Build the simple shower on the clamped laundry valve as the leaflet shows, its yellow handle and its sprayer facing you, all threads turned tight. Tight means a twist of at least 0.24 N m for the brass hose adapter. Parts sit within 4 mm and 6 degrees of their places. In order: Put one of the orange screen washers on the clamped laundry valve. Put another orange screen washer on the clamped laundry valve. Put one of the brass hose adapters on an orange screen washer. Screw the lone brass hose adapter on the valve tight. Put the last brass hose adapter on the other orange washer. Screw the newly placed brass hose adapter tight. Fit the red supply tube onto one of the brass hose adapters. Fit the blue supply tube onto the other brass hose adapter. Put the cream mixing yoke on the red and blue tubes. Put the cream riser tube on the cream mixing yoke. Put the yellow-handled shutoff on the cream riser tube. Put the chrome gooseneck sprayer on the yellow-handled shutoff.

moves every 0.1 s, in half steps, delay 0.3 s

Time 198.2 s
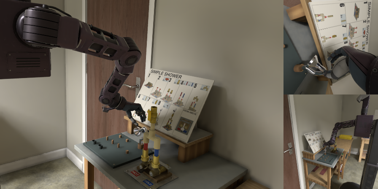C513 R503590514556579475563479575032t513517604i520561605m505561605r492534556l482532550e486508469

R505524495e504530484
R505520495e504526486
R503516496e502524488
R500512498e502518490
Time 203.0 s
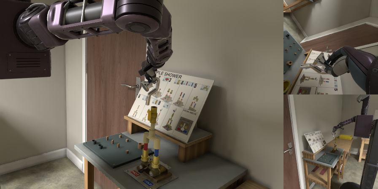C513 R512531472529581551444471578011t513527604i520550605m505550605r491536547l482535543e497480374

R506512477499488494500
R501516494
hold
R498500502
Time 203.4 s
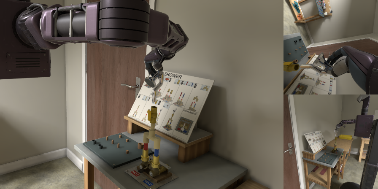C513 R514526459526579556427478565011t513527604i520550605m505550605r491536547l482535543e490488364

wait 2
R496502501498502500500
R496506499496506501500
R496510501
R497510504498504500500
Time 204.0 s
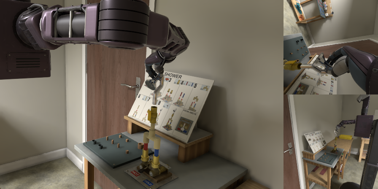C513 R514527458526579556426479564011t513527604i520550605m505550605r491536547l482535543e490489364

R499508508
R499506508
R499506508
R499506508
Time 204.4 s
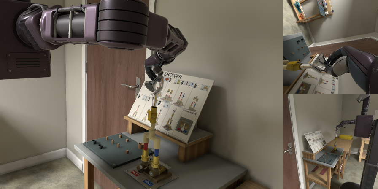C513 R514529458527580553428480566011t513527604i520550605m505550605r491536547l482535543e490490363

R499506506
R498504502
R498504500
hold
